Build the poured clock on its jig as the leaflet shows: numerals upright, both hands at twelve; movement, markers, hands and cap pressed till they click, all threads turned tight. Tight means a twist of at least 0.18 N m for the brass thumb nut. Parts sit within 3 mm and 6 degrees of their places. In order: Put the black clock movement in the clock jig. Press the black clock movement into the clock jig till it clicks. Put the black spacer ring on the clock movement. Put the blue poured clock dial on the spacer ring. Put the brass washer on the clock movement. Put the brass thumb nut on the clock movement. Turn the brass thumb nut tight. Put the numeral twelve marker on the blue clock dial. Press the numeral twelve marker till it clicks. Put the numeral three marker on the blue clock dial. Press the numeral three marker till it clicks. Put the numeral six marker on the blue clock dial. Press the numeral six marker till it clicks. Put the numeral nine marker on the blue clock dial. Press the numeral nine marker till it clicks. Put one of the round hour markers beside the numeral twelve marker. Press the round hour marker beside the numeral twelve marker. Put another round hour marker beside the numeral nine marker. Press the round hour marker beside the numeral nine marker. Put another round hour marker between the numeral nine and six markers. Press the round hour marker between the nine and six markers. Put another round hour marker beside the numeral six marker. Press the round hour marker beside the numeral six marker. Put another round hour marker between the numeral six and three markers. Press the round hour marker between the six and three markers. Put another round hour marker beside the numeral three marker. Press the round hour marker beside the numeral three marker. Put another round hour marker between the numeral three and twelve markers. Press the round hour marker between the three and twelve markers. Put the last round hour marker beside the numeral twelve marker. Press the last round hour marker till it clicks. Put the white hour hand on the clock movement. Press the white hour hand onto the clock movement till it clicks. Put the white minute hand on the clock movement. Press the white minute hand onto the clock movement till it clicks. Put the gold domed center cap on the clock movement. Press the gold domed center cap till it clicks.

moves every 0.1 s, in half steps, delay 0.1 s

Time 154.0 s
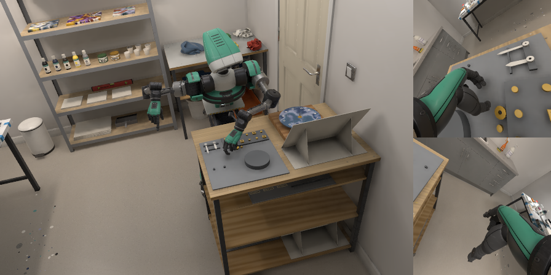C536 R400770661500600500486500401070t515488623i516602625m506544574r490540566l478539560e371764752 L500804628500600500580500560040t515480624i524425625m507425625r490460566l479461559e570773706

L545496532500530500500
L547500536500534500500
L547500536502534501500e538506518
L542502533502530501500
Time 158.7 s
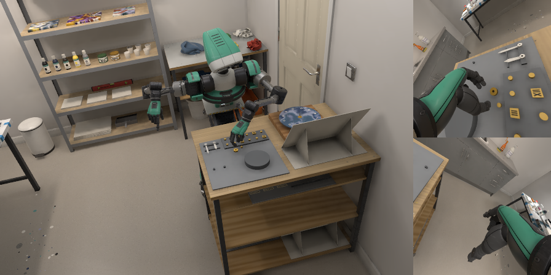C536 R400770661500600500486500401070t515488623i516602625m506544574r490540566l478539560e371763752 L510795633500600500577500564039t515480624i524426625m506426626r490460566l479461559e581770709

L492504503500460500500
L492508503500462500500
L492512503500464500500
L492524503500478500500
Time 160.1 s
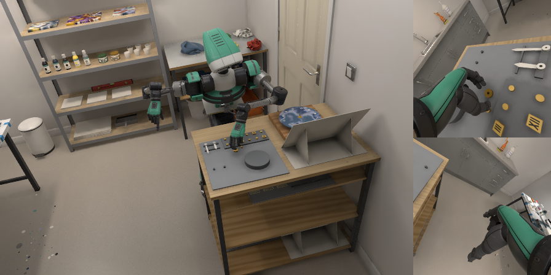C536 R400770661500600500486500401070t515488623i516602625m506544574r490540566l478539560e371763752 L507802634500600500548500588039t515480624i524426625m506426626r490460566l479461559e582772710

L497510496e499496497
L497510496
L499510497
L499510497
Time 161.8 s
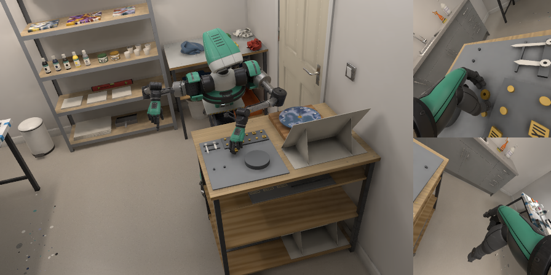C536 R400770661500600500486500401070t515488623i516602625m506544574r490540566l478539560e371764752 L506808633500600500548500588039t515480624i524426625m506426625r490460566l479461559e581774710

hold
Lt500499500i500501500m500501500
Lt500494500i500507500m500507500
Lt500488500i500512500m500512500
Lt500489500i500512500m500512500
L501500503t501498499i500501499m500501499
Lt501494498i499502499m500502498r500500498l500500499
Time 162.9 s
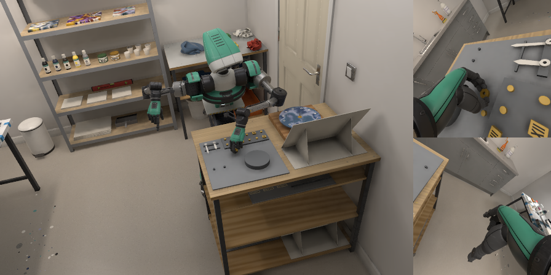C536 R400770661500600500486500401070t515488623i516602625m506544574r490540566l478539560e371764752 L506808633500600500548500588020t515470623i524436625m507435625r490460563l479461557e581774710

Lr500500497l500499498
Lt500494499r500500497l500500498
L500494500
L500486500r500499498l500499498
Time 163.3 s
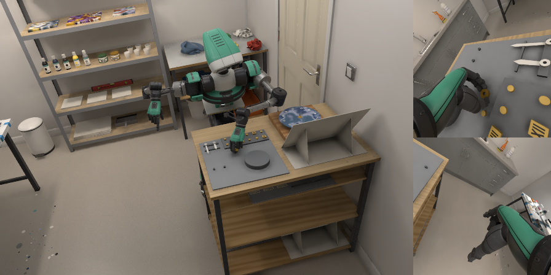C536 R400770661500600500486500401070t515488623i516602625m506544574r490540566l478539560e371764752 L506808633500600500548500588020t515471624i524436625m507435625r491460559l479460554e581774710

L500472500
L499460502
L499438502t501493498r499499499l500499499
L500416500
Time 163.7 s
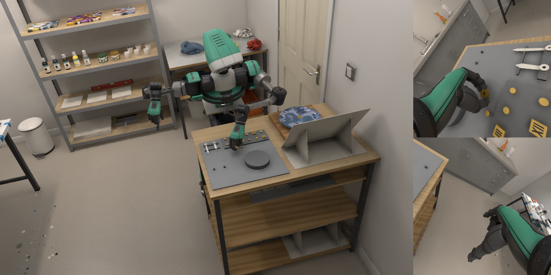C536 R400770661500600500486500401070t515488623i516602625m506544574r490540566l478539560e371764752 L506802633500600500548500588020t515471624i524436625m507435625r491459558l479459552e581772709

L514404507500496500500
L535408519500490500500m500504499r500499499e523454508
L563434534500482500500
L587468545500474500500
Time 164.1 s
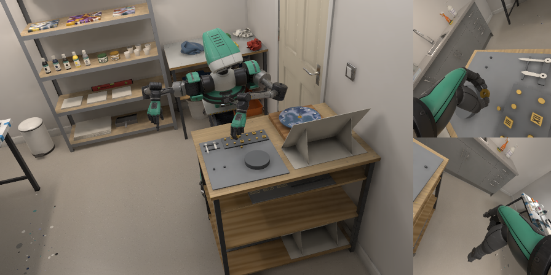C536 R399770661500600500486500401070t515488623i516602625m506544574r490540566l478539560e371764752 L511783635500600499543501590020t515471624i524436625m507435625r490458557l478459551e582763709

L600492551501470498500t500492498i499504499
L603500553503470499500t500490498m499505498r500499499
L603500553502470501500i499505499
L603502553502470501500e569502565
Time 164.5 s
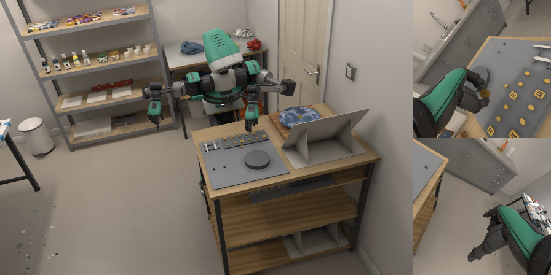C536 R400770661500600500486500401070t515488623i516602625m506544574r490540566l478539560e371764752 L532781645500600499524501597019t515470624i524436625m506435625r490457556l478459551e598763718

L603502553503470499500e564498570
L603502553503470499500e558498574
L601500552501470498500
L601500552501472498500
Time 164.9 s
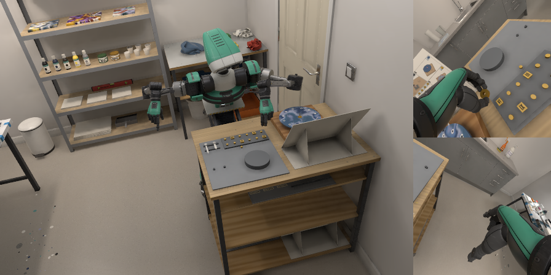C536 R400769661500600500486500401070t515488623i516602625m506544574r490540566l478539560e371764752 L553781656499600499502501600019t515470624i524437625m506436625r490457556l478459551e612763733

L603502553503472499500
L603502553502470501500
L601500552502470501500
L601500552503470499500
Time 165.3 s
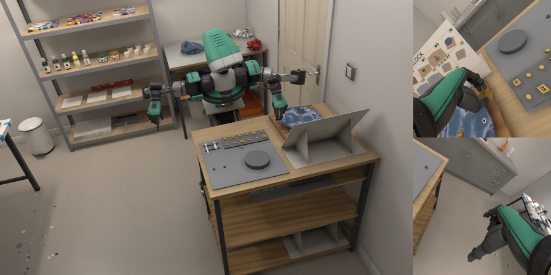C536 R400770661500600500486500401070t515488623i516602625m506544574r490540566l478539560e371764752 L575781666499600499481500598019t515470624i524437625m506436625r490457556l478459551e621764750

L601500554501470498500
L601500554500470500500
L600500551500470500500
L594504549503468499500t500493498i500503499m500504499
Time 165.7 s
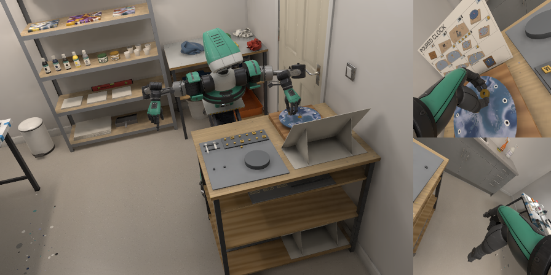C536 R400770661500600500486500401070t515488623i516602625m506544574r490540566l478539560e371764752 L596781677499600499460500592019t515470624i524437625m506436625r490457556l478459551e625762769

L572512539503476499500
L544520523
L520518509500496500500
L507510503
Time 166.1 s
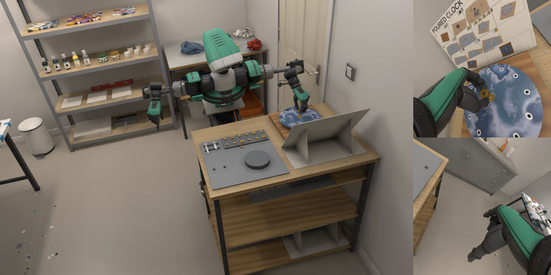C536 R400770662500600500486500401070t515488623i516602625m506544574r490540566l478539560e371764752 L609784684499600500448499586019t514471624i524437625m506435625r490457556l478459551e626761781

hold
L500500500
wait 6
L499502502
L499506502
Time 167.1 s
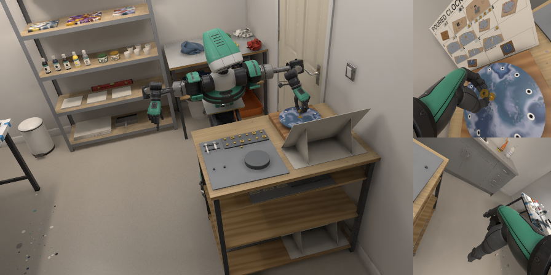C536 R400770661500600500486500401070t515488623i516602625m506544574r490540566l478539560e371764752 L610785684499600500448500585019t514471624i524437625m506435625r490457556l478459551e625761783

L499510502
L500510500
L502510501
L502512501
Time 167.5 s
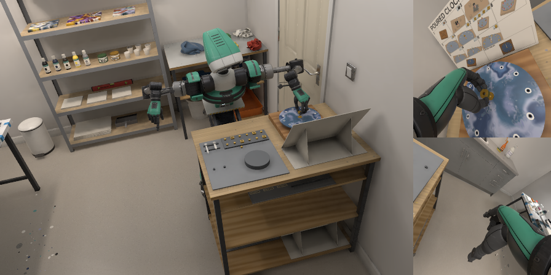C536 R400770661500600500486500401070t515488623i516602625m506544574r490540566l478539560e371764752 L610787684499600500448500585019t514471624i524437625m506435625r490457556l478459551e625761783

L500512500
L500512500
L500510500
L500510500
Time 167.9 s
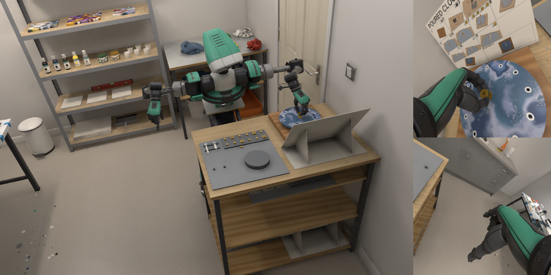C536 R400770661500600500486500401070t515488623i516602625m506544574r490540566l478539560e371764752 L610790684499600500448500585019t514471624i524437625m506435625r490457556l478459551e625761784

L499508502
L499506502
L499504502
hold
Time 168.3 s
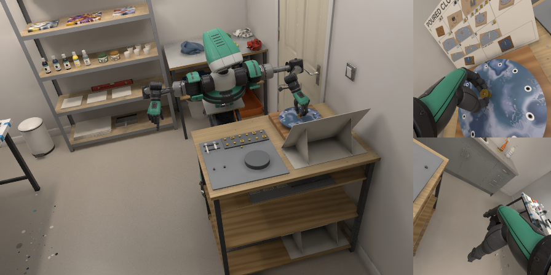C536 R400770661500600500486500401070t515488623i516602625m506544574r490540566l478539560e371764752 L610792684499600500448500585019t514471624i524437625m506435625r490457556l478459551e625761785

L498502499
L499502497
L501500498
L503500499t502493498i499503499
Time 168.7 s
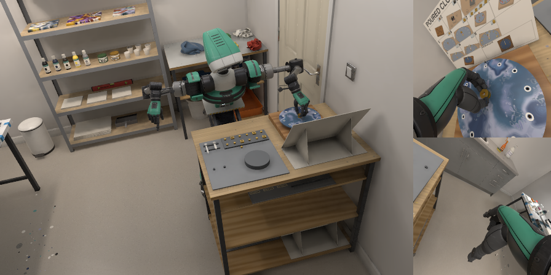C536 R400770661500600500486500401070t515488623i516602625m506544574r490540566l478539560e371764752 L610792684499600500448500585019t514471624i524437625m506435625r490457556l478459551e625761785

hold
L502500501
L501500503
L499500502
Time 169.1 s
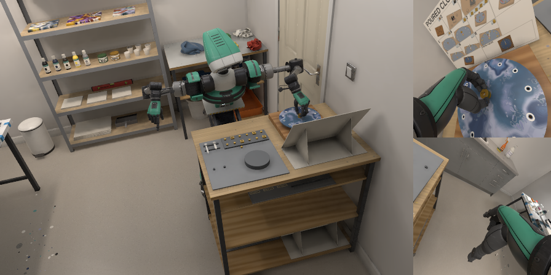C536 R400770661500600500486500401070t515488623i516602625m506544574r490540566l478539560e371764752 L610792684499600500448500585019t515471624i524437625m506436625r490457556l478459551e625761785

L497502501
L498504499
L500504500t499493499
hold
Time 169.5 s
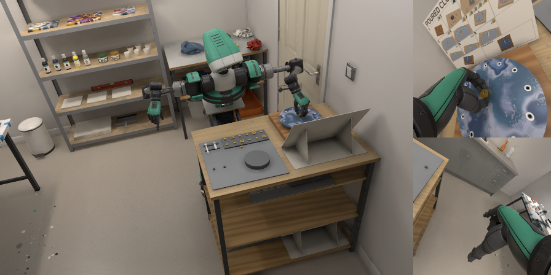C536 R400770661500600500486500401070t515488623i516602625m506544574r490540566l478539560e371764752 L610793684499600500448500585019t515471624i524437625m506436625r490457556l478459551e625761785

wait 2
Lt500496499i500501500m500502499
Lt500499500i500501500m500501500
Lt500501500i500499500m500499500
Lt500502500i500498500m500498500
Lt500502500i500497500m500497500
Lt500503500i500497500m500497500
Lt500505500i500494500m500494500r500501502l500501502
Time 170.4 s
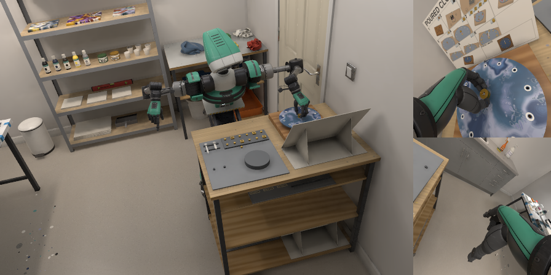C536 R400770661500600500486500401070t515488623i516602625m506544574r490540566l478539560e371764752 L610793684499600500448500585025t515474625i524434625m506433625r490457556l478459551e625761785

Lr500500504l500501503
Li500496500r500501504
Lr500503504l501501505
L501500498t500504500i500496500m500496500r500503504
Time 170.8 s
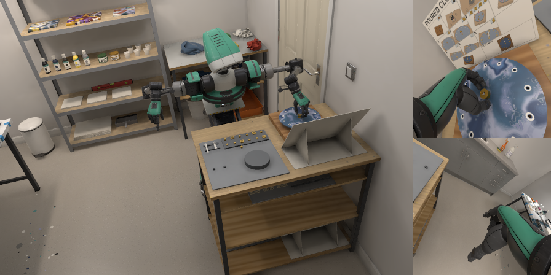C536 R400770661500600500486500401070t515488623i516602625m506544574r490540566l478539560e371764752 L610793684499600500448500585035t515478624i524428625m506428625r490458560l478460554e625761785

L502502496t500510500i500491500m500491500r500502504l500501504
L504504495t500514500i500486500m500486500r500500502l500500502
L505504494t500512500r500500502
L506502492
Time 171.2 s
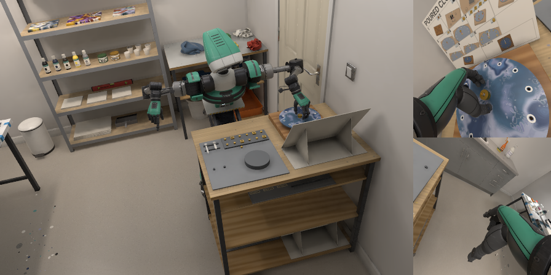C536 R400770661500600500486500401070t515488623i516602625m506544574r490540566l478539560e371764752 L611794683499600500448500585058t515489625i524417625m506416625r490460564l478461559e625761785

L507502490i500498500r500499501
L507500490r500499501
L506500492
L506500492
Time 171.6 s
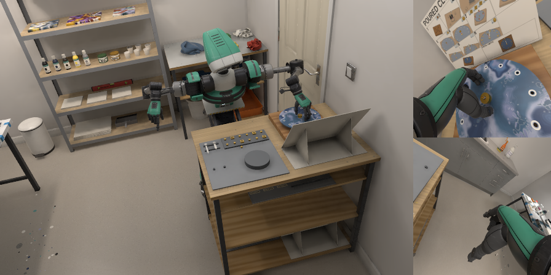C536 R400770661500600500486500401070t515488623i516602625m506544574r490540566l478539560e371764752 L612794681499600500448500585066t515494625i524413625m506413625r490460566l479461559e625761783

L511500492
L514498493
L518498495
L519500493
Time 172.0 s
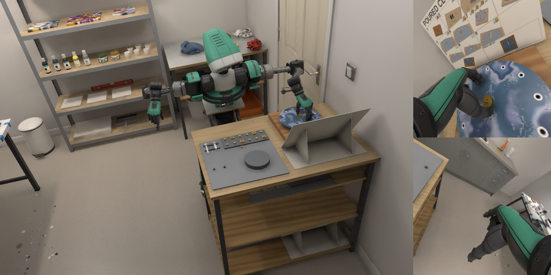C536 R400770661500600500486500401070t515488623i516602625m506544574r490540566l478539560e371764752 L614794680499600500448499585068t515496624i524413625m506413625r490460566l479461559e626762782

L518500491t500497500
L512500488t501495500
L510500487t501493500
L509500486t502490500
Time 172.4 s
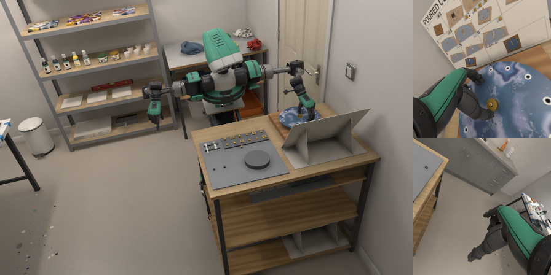C536 R400769662500600500486500401070t515488623i516602625m506544574r490540566l478539560e371764752 L617794678499600500448499585072t513500624i524413625m506413625r490460566l479461559e626762781

L506498483t503489500
L500498480t505489501
L496498480t507491501
L492500483t509493501
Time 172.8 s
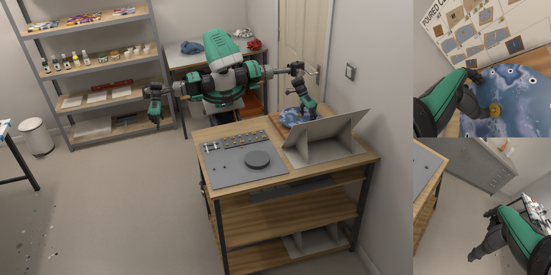C536 R400769662500600500486500401070t515488623i516602625m506544574r490540566l478539560e371764752 L619794675499600500448499585064t509492624i524413625m506413625r490460566l479461559e626763778

L486500487t510497501
L485500491t510501501
L484500492t509505501
L482500496t507508500
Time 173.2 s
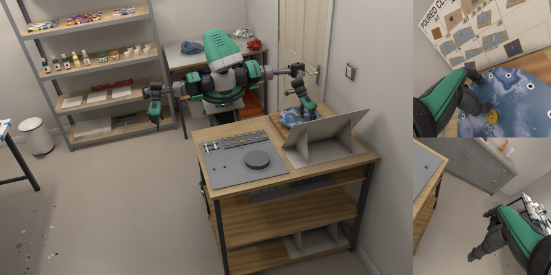C536 R400770661500600500486500401070t515488623i516602625m506544574r490540566l478539560e371764752 L617794673499600500448500585055t516484625i524413625m506413625r490460566l479461559e626764775

L482500500t504510500
L482500505t501510500
L485500508t499510500
L489500510t497510499
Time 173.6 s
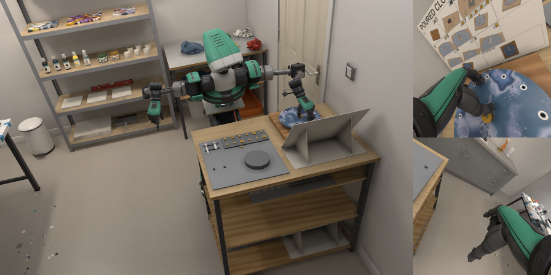C536 R399770661500600500486500401070t515488623i516602625m506544574r490540566l478539560e371764752 L613794673499600500448500585062t522490625i524413625m506413625r490460566l479461559e626764774

L491500514t495509499
L495500515t494507499
L499498517t494504499
L502498514t494501500
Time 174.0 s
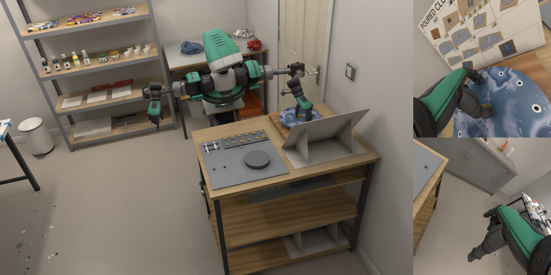C536 R399770661500600500486500401070t515488623i516602625m506544574r490540566l478539560e371764752 L612794675500600500447500585070t519499624i524413625m506413625r490460566l479461559e626763777

L505500513t494499500
L507500512t494497500
L509500509t496495500
L513500506t497494500
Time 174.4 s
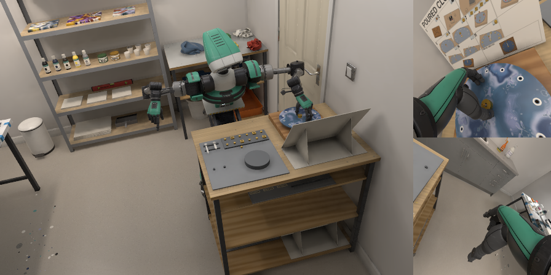C536 R400770662500600500486500401070t515488623i516602625m506544574r490540566l478539560e371764752 L613794678499600500447500585071t514499624i524413625m506413625r490460566l479461559e626763780

L516500503t498494500
L515498501t498493500
L515498496t498492500
L515500492t499491501
